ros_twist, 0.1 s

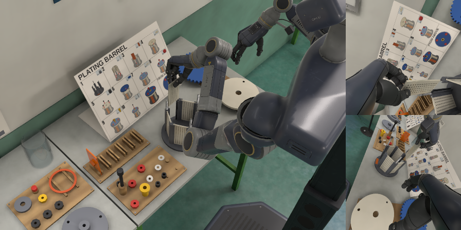R 363 -278 235, 0 0 -100, 47 88 0, 84, tips 15 -3 124, 24 96 125, 6 96 125, -10 40 66, -21 39 60. L 494 6 243, 10 45 -89, -97 24 1, 0, tips 15 -38 125, 24 -54 125, 6 -52 126, -10 -42 57, -22 -41 52. Base. Camera -102 819 1331, 37 -50 -78, -79 -61 2

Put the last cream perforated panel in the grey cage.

right_twist: {linear: {x: 0.000, y: 0.000, z: 0.000}, angular: {x: 0.00, y: 0.00, z: 0.00}}
right_gripper: {position: 0.084}
right_thumb: {thumb_x: 0.000, thumb_y: 0.000, thumb_z: 0.000}
right_index: {index_x: 0.000, index_y: 0.000, index_z: 0.000}
right_middle: {middle_x: 0.000, middle_y: 0.000, middle_z: 0.000}
right_ring: {ring_x: 0.000, ring_y: 0.000, ring_z: 0.000}
right_little: {little_x: 0.000, little_y: 0.000, little_z: 0.000}
left_twist: {linear: {x: 0.000, y: -0.003, z: -0.021}, angular: {x: 0.00, y: 0.00, z: 0.00}}
left_gripper: {position: 0.000}
left_thumb: {thumb_x: 0.000, thumb_y: 0.000, thumb_z: 0.000}
left_index: {index_x: 0.000, index_y: 0.000, index_z: 0.000}
left_middle: {middle_x: 0.000, middle_y: 0.000, middle_z: 0.000}
left_ring: {ring_x: 0.000, ring_y: 0.000, ring_z: 0.000}
left_little: {little_x: 0.000, little_y: 0.000, little_z: 0.000}
cmd_vel: {linear: {x: 0.000, y: 0.000}, angular: {z: 0.00}}
